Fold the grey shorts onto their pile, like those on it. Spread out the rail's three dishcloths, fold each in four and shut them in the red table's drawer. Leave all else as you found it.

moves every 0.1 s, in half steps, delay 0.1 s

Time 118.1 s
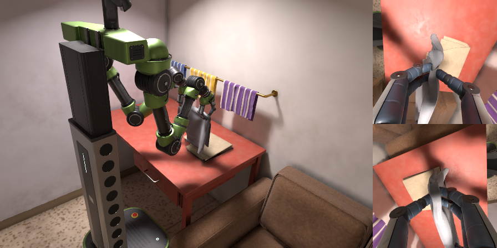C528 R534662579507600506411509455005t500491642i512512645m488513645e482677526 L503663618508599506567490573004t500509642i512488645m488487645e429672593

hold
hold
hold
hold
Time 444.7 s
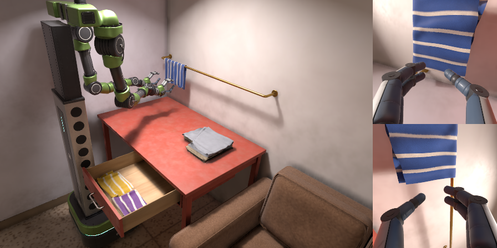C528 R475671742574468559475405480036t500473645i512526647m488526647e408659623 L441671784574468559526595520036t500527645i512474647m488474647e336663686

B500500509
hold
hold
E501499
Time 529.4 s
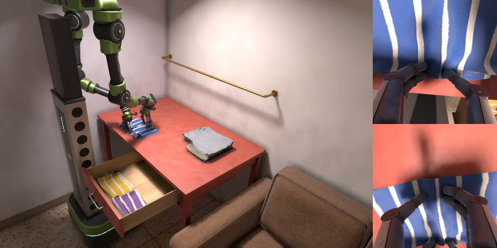C528 R430736687500600500566500425034t500473645i512525646m488525646e405646603 L401736661500600500565500424033t500527645i512477646m488477646e312644682

Rt500508498i500494499m500493499 Lt500494499i500503500m500503500
Rt500515496i500489498m500488498 Lt500490497i500507499m500507499
Rt500517494i500487496m500486496 Lt500489497i500507499m500507499
Rt500515495i500487497m500487496 Lt500490497i500509498m500508498
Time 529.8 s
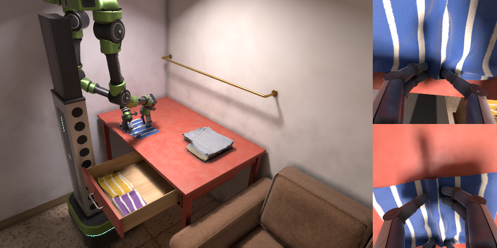C528 R430737686500600500566500425019t500482643i512519645m488518645e405646603 L401736661500600500565500424023t500520644i512480645m488480645e312644682

Rt500506499i500493499m500493499 Lt500494499i500506499
Rt500500502i500498501m500499501 Lt500499500i500503500m500502500
Rt500497503i500501502 Lt500502501i500500501m500500501
Rt500497502i500502502m500501501 Lt500503502m500499502
Rt500496502i500503502m500502501 Lt500503502i500498502m500498502
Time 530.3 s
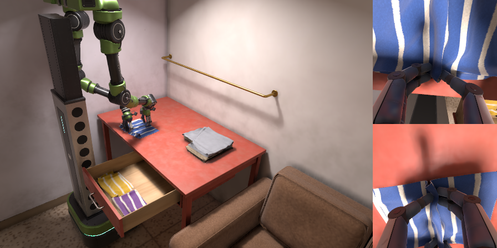C528 R430737686500600500566500425007t500488643i512512644m488512644e405646603 L401737661500600500565500424012t500515643i512485644m488485644e312644682

Rt500493502i500506502m500506502 Lt500505502i500496502m500496502
Rt500492502i500508502m500508502 Lt500505502i500494502m500494502
Rt500492502i500508502m500508502 Lt500505502
Rt500493502i500508502m500507502 Lt500505502i500494502m500494502
Rt500496501i500504501m500503501 Lt500503501i500496502m500496502
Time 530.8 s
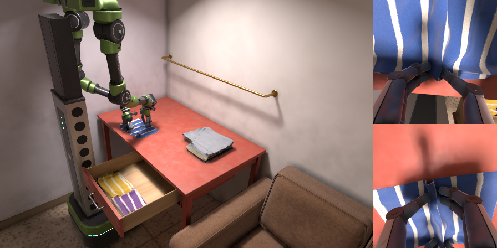C528 R430736686500600500566500425018t500482644i512516645m488517646e405646603 L401736661500600500565500424018t500519645i512483645m488483645e312644682

Rt500502500i500499500m500498500 Lm500496502
Rt500507498i500495499m500495499 Lt500502501i500497502
Rt500511497i500491498m500491498 Li500496502
Rt500512496i500490497m500491497 Lt500501500i500498501m500498501
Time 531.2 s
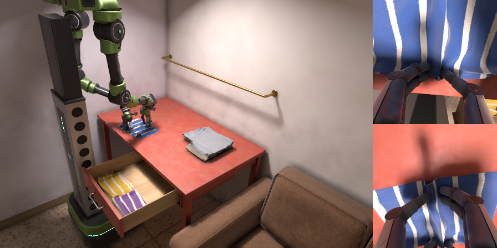C528 R430736686500600500566500425018t500482644i512517645m488517646e405646603 L401736661500600500565500424021t500520645i512482646m488482646e312644682

Rt500510496i500491497m500491497 Lt500494498i500503499m500503499
Rt500505499i500495499m500495499 Lt500489496i500508498m500507498
Rt500500501i500499501m500499501 Lt500487495i500509497m500509497
Rt500499501i500501501m500500501 Lt500488495i500510497m500510497
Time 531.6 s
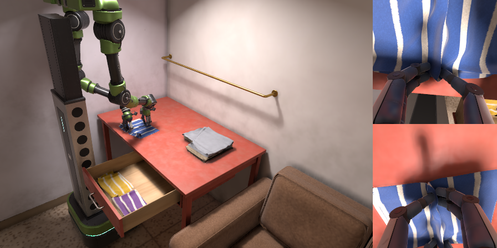C528 R430737686500600500566500425001t500491642i512509643m488510644e405646603 L401737661500600500565500424010t500513643i512486645m488486645e312644682

Rt500499501i500501501 Lt500490496i500509497m500509497
Rt500498502m500501501 Lt500493498i500506498m500507498
Rt500497502i500502502m500502501 Lt500496499i500504499m500504499
Rt500499501i500501501m500500501 Lt500495499i500505499m500505499
